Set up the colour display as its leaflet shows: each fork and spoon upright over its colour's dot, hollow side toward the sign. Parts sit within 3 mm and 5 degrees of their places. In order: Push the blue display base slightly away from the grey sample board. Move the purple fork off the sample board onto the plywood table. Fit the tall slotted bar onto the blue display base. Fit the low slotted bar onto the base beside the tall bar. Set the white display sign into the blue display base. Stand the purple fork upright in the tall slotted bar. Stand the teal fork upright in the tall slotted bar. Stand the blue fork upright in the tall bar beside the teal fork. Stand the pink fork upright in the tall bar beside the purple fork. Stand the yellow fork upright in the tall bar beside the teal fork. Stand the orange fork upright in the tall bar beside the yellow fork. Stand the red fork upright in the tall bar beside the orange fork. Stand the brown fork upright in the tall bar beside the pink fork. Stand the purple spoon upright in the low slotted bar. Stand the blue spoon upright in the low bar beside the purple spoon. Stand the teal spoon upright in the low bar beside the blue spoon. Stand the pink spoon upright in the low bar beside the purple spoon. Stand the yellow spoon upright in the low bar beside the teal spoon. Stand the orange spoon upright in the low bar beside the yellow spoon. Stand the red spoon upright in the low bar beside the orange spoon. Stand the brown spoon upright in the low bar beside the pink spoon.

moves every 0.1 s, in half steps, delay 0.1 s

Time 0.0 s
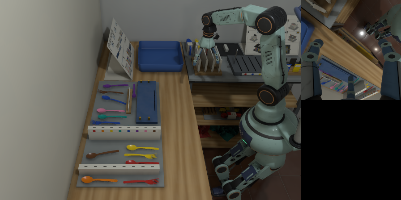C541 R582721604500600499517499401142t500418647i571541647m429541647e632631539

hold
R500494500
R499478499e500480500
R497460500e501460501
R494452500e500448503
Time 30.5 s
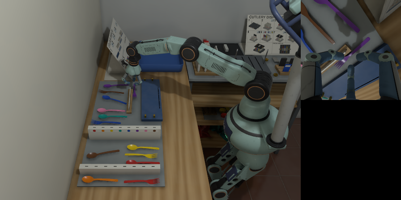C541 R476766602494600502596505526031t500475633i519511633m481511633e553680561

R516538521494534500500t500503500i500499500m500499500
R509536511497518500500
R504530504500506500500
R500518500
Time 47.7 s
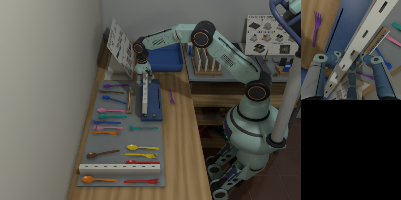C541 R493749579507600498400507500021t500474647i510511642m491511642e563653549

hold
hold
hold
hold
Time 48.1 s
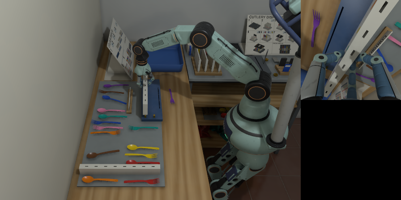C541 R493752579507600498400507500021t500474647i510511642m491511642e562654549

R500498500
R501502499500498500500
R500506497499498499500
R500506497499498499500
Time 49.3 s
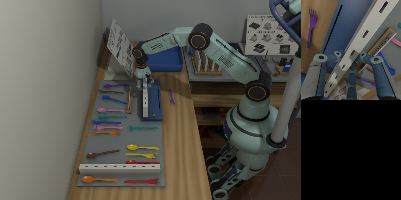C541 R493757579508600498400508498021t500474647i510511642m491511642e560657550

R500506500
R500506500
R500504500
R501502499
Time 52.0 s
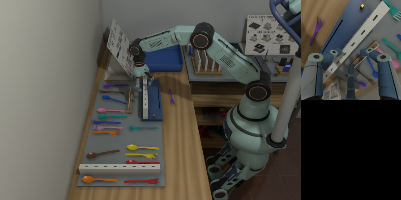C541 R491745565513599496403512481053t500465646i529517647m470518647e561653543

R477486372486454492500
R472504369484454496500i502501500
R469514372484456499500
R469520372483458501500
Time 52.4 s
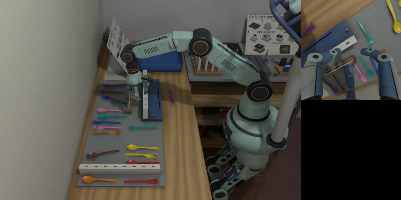C541 R486740538520598493416513448057t500463646i532518647m469518647e557656532

R470522371483458503500
R470520371485460508500
R473518371485460510500
R474518372485460510500
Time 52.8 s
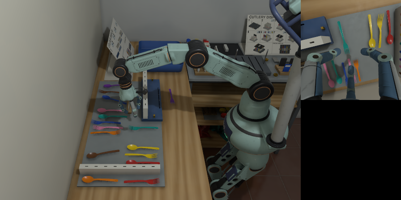C541 R479745510521597488437504423057t500463646i532518647m468519647e551664520

R476518371485462513500
R476520371485462516500
R476520371485462519500
R474520372487464520500
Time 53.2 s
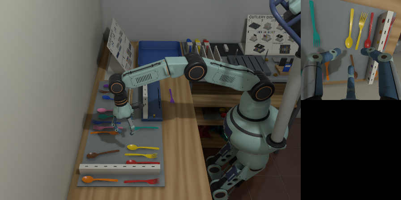C541 R474748481516597483463490408057t500463646i532518647m468519647e548673507

R477520375487468523500
R480522383488470524500
R485524404489476520500
R491530431492482514500
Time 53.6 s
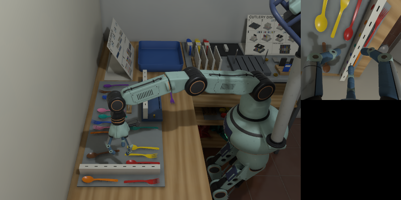C541 R469753457507597478487479403058t500463646i532518647m468519647e548684495

R493534463495490509500
R497534486
R499522499
hold
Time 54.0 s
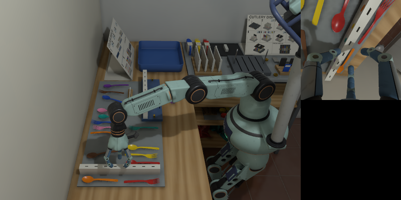C541 R467760444501597474500474403058t500463646i532518647m468519647e548690491

hold
hold
hold
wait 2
R501518499
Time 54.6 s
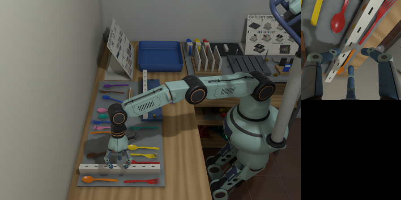C541 R467761444500597474500474403058t500463646i532518647m468519647e548690491

R501534499
R501542499500500497500
R500540500
R500532500500500500500
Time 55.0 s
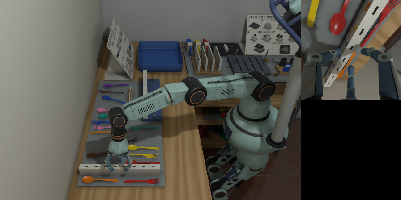C541 R467767444501597474500474403058t500463646i532518647m468519647e547694491

R500520500m501499500
R500512500t500504500i495497499m505496499
R499508501t500502500i498499500m502499500
Rt500504499i494496498m506497498
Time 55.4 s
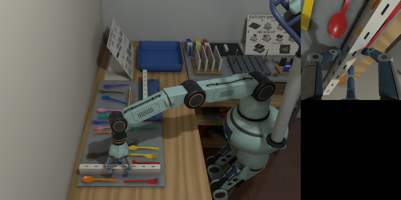C541 R467772444501597474500474403057t500463646i532518647m469518647e547697490

R500500500t500499500i501500500m499501500
Rt500505500i496497500m505497500
Rt500510501i492495501m509495501
Rt500511501i491495501
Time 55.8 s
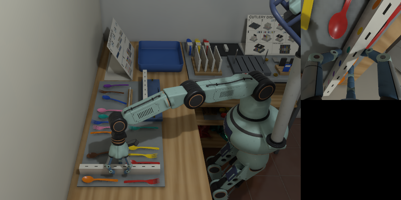C541 R467772444501597474500474403049t500466646i528516646m472516646e547697490

Rt500503500i499500500m501499500
Rt500501498i497498498m502498498
Rt500506496i492494495m508494495
Rt500509495i488492493m513491493
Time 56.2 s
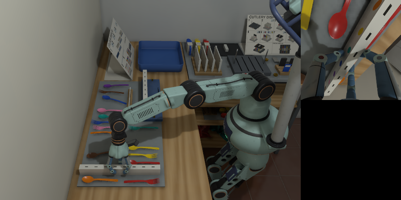C541 R467772444501597474500474403038t500473647i523514647m478514647e547697490

R500496500m511493494
R500490500t500512496i490493495m510492495
R500482500i493494497
R500474500m506494497
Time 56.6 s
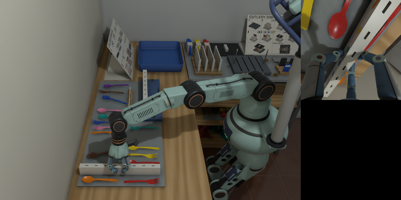C541 R467772444501597474500474403027t500473646i515511643m486511643e547697490

R500468500i496495499
R500464500
R501474501
R501490501
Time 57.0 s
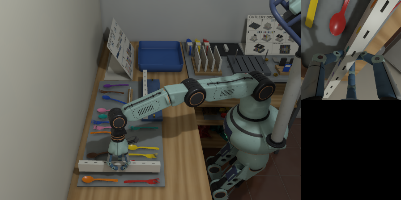C541 R467767444501597474500474403025t500473646i513510643m487511643e547694491

Ri496494497m504493498
hold
R500494500
R500482503
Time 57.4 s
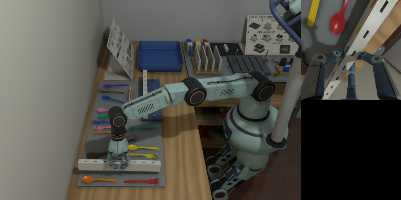C541 R467765444501597474500474403025t500473646i513510643m487511643e547693491

R503468508501502499500
R514460526505506491500
R521460547508512486500
R533464570511518480500
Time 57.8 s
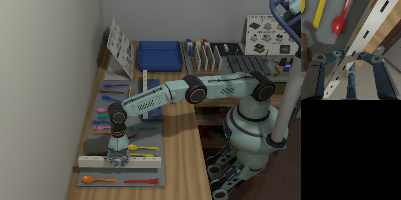C541 R468760447503597475497476403025t500473646i513510643m487511643e548689492

R544466585515522475500t500513495i497494497m504492497
R548468595518524475500
R548470595518526478500
R549470597518528481500
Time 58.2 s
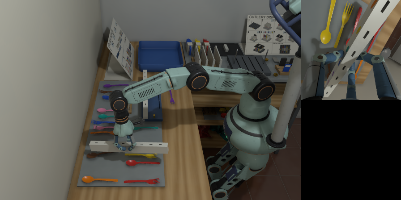C541 R477753464516597483479487403024t500473646i513510643m487510644e549675499

R547470599518528484500
R544470599518530487500
R543470600518532489500
R542472602518532495500
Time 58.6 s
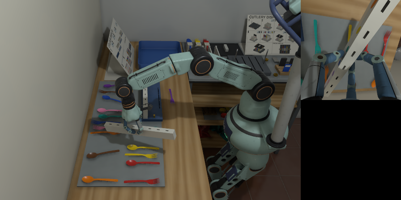C541 R488747485524597491458502409024t500473646i513510643m487510644e554661507

R542474602520534497500i498493498m504492496
R543474600518536498500
R544476602517536499500
R546480603517538502500
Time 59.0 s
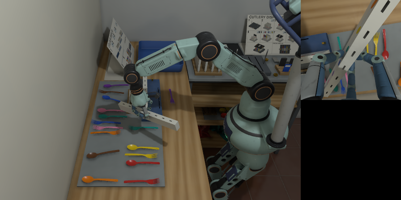C541 R497741507525597496436514424024t500473646i513510643m487510643e562649516

R546486600516538501500
R549492600513538501500m503492497
R549500600508540500500
R550510599506542500500
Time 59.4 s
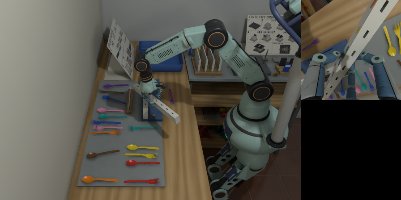C541 R508739529524597500417520447024t500472646i513510643m487510643e570639525

R550518596504542501500
R546526597503542503500
R534530595499540507500
R510538592498534514500
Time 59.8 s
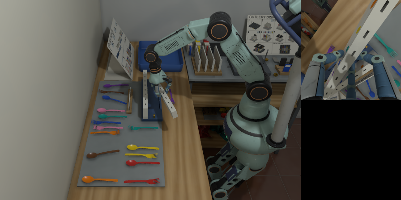C541 R518743550521598495405520476024t500472646i513510643m487510643e576635535

R483538585499528524500
R459536579502518530500
R444534574505510532500t500514495i498493498m502492498
R445534558507506528500
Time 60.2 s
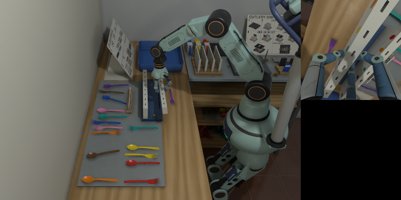C541 R517750567507599490400507496024t500472646i513510643m487510643e576637545

R456532544506504522500
R475528523503500514500
R489526509
R496514502503500503500
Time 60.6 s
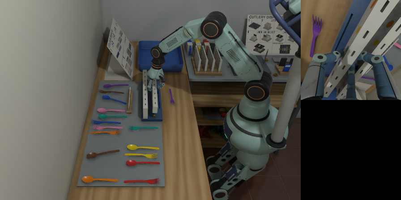C541 R506759579488599494401488501024t500472647i513510643m487510643e573642550

R499504499501500501500
hold
hold
hold
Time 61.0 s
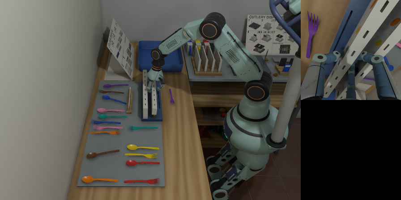C541 R506761579487599495401487501024t500472647i513510643m487510643e572643550

R500500500501500499500
R499504499506498497500i499493498m502492497
R499506499507498498500
R499506499
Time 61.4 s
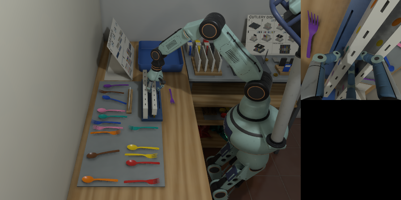C541 R506762579488599497401488500024t500472647i513509643m487510643e572643550

R501506499
R501506499
R500504500500500497500
R499504499
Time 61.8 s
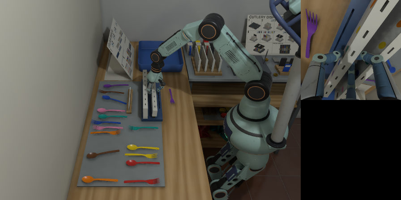C541 R506764579488599498401488499024t500472647i513509643m487509643e571644550

R499506499
R501506499500500506500
R501504499499500510500
R501504499500500511500i500493499m502492498
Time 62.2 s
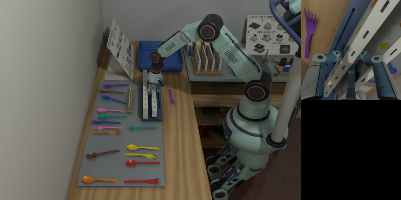C541 R505765579489599498401489499024t500472647i513509643m487509643e570645550

R500506500499500510500
R500508500500502508500
R500508500500502506500
R500510500499500504500
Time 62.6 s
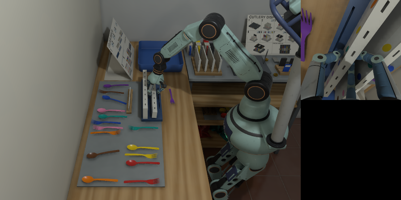C541 R506767579480598498402480500025t500472647i514509643m486509644e572644550

R500510500
hold
R499502499501500501500
hold
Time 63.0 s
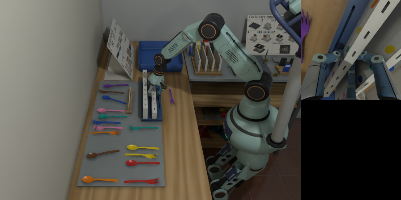C541 R506768579479598498402479500025t500472647i514510644m486510644e571644551

R500500500
R500498500500500500500
hold
hold
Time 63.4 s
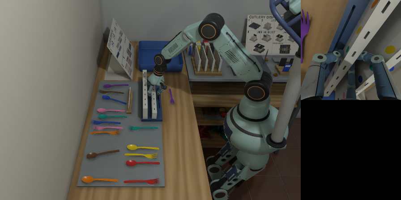C541 R506768579479598498402479500025t500472647i514510644m486510644e571644551

hold
R500500500t500508497i499496499m502495498
Rt500501500i500499500m500499500
Rt500498500i502501500m498501500
Rt500496500i504502500m496502500
Rt500496500i505502500m495502500
hold
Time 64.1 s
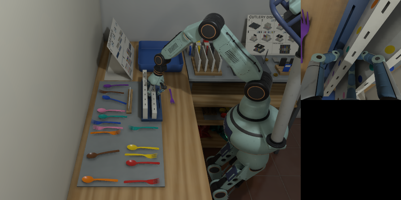C541 R506768579479598498402479500029t500470647i515512644m485512644e571644551

Rt500501500
hold
hold
hold
R500500500499500501500i504502501m495502501
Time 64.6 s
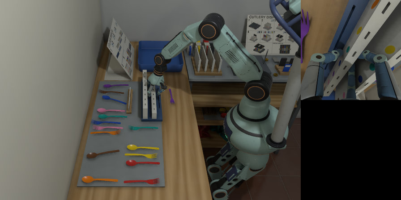C541 R506768579479598498402479500035t500469647i519513644m481513645e571644551

Ri506502502m494502502
Ri507502502m494502502
Rm496501501
Rm497501501
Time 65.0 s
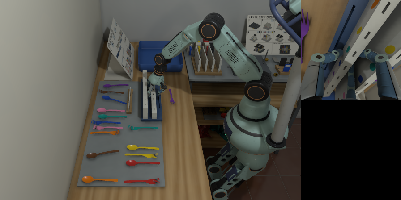C541 R506768579478598498402478500043t500469647i524515646m476515646e571644551

R500496500m498500500
R503484500
R506474500i501500500m499500500
R507468498
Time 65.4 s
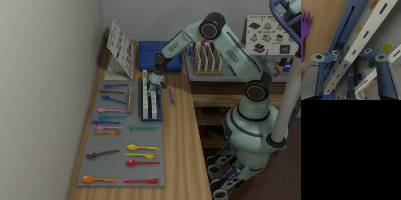C541 R506766579478598498402478500045t500469647i526515646m474515646e572643551

R510462498497500497500
R521448498494500495500
R527440495494498492500
R519440491493498490500
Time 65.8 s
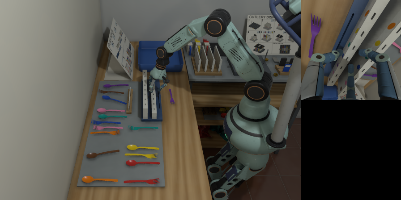C541 R510756579480598495402480500045t500469647i527515646m473515647e577638549

R501450487493498490500t500505500i492496500m508495500
R473464485495496490500i491495500m509495500
R441476481497494492500t500505500i496498500m505497500
R411486472500492492500t500505500i496498500m504498500
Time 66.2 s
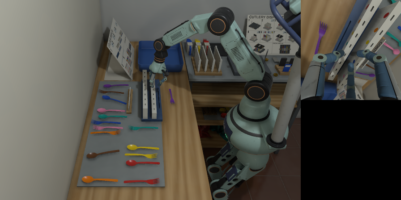C541 R509747576486599491401486499036t500473647i522513646m478513647e579635547

R391494467505494491500t500505500
R386504464508498494500t500503499i495497499m505497498
R391516464510500495500t500502500i499499500m501499500
R410538465508504494500
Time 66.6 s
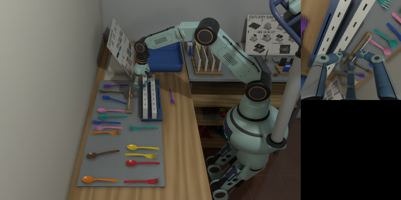C541 R485746569494600494400494495025t500478646i517510646m483510646e566648545

R432558470508508494500
R455574477505508494500t500501500
R473574485504506496500
R488558492
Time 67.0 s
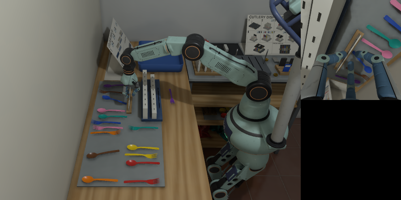C541 R472759563500600499400500499025t500479647i518510646m482510647e552667543

R497536497
hold
R500504500
hold
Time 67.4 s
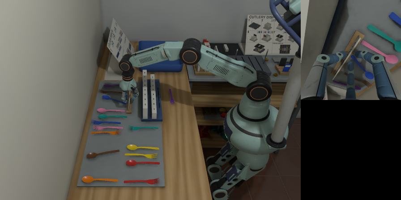C541 R471765562500600500400500500025t500479647i518510646m482510647e550672542

hold
hold
R499506524
R497512547
R496516557
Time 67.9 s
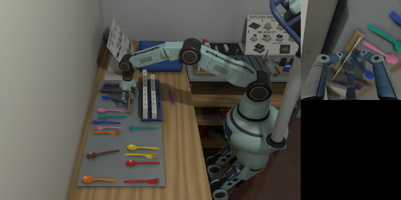C541 R471766564500600500400500500025t500479647i518510646m482510647e549673543

R496516551499500499500
R498522531
R499526510m501500500
R500522500t500503499i497498499m504498498
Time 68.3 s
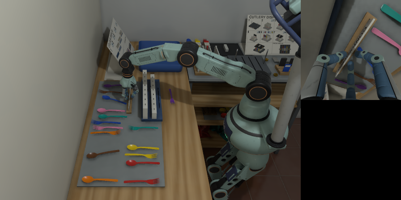C541 R470769574501600499400501500025t500479647i518510646m482510647e548681549

R500516500t500502500i498499500m502499500
Rt500503499i497498499m503498499
Ri498499499m502499499
hold
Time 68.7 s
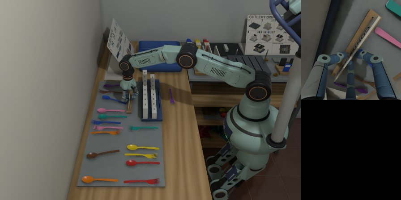C541 R470774574501600499400501500020t500482646i516509646m485509646e548683549

Rt500501499i498499499m502499499
Rt500503501i498499501m502499501
hold
hold
Rt500504501i497498501m503498501
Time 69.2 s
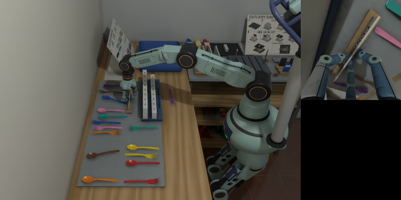C541 R470773574501600499400501500014t500485646i513507646m487507646e548683549

Rt500505500i496498500m503498500
Ri496498500m504498500
Rt500503498i497499498m503498498
Ri497498498m503498498
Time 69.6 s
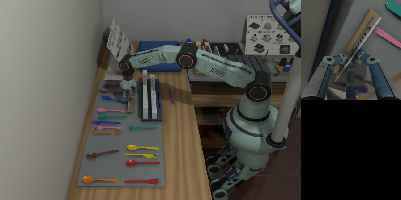C541 R470773574501600499400501500008t500488647i511506647m490506647e548683549

Rt500504498i496497498m504497498
R500496500i497498499
R500492500
R500486500
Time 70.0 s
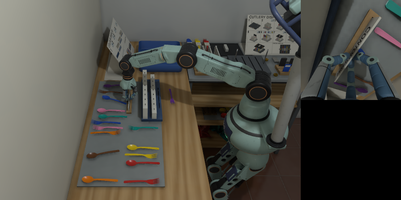C541 R470773574501600499400501500005t500489647i508506646m492506646e548682549

R500478500
R500470500
R500468500
R500480500
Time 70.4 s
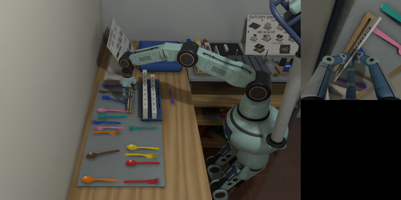C541 R470768574501600499400501500005t500489647i508506646m492506646e549680549

R500492500
hold
hold
R500484500
R504466501500502500500i499497499
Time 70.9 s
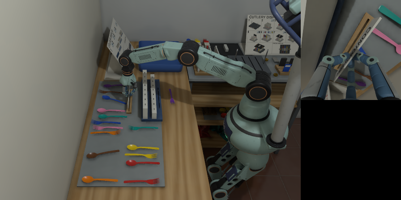C541 R470766574501600499400501500005t500489647i508506646m492506646e549679549

R517444508497508500500
R534430516492512500500
R553422522489502506500
R567424525488488513500
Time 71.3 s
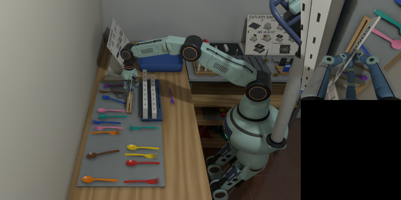C541 R474755576500600497400500505004t500489647i508505646m492505646e553670550

R579440521495476517500
R584460518503472520500
R594482514509482517500
R602504511512494511500
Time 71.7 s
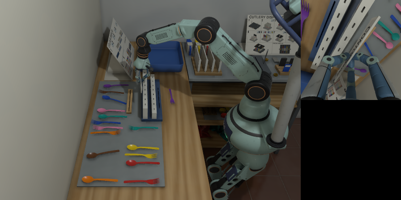C541 R487743580490599492401489493004t500489647i508505646m492505646e569646550

R604522506511504502500
R602534505508508494500
R593542502505510491500
R582544500504510490500
